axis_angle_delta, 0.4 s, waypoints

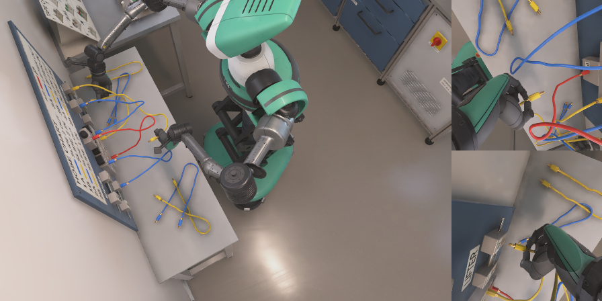R 586 -281 918, 35 77 -54, -2 -57 -82, 0, tips 18 38 105, 19 53 107, 7 45 62, -10 43 56, -22 42 51. L 432 -30 924, 36 -84 -41, 3 -43 90, 0, tips 19 -36 106, 19 -52 107, 7 -45 63, -10 -43 56, -22 -42 51. Base. Camera 427 619 2209, -15 -33 -93, -88 47 -2

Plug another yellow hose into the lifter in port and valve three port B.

right position: 0.0 0.0 0.0; gripper: 0.0; thumb: 0.2 2.1 -1.4; index: 0.5 -2.0 -1.5; middle: 0.0 0.0 0.0; ring: 0.0 -0.1 0.0; little: 0.1 -0.1 0.1
left position: 0.0 0.0 0.0; thumb: 0.2 -2.2 -1.4; index: 0.5 1.9 -1.5; middle: 0.0 0.0 0.0; ring: 0.0 0.0 0.0; little: 0.1 0.1 0.1
base: 0.0 0.0 0.0
